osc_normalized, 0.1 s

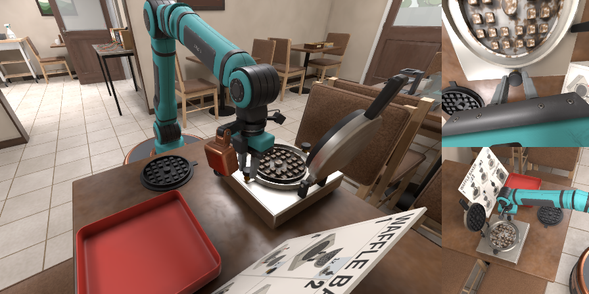R 812 31 852, 0 0 -100, 98 20 0, 28. Camera 1151 -236 1200, -74 40 -54, 49 87 -2

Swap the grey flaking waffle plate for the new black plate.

[0.000, -0.001, 0.000, 0.000, 0.000, 0.320, 0.63]
